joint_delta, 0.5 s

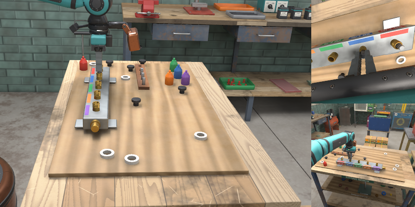R joints 2 0 100 0 79 -6, 659 -24 102, 0 0 -100, -7 100 0, 11. Camera 788 -1309 525, 5 92 -40, 100 -4 5

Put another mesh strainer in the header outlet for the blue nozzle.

R501501504500495499515
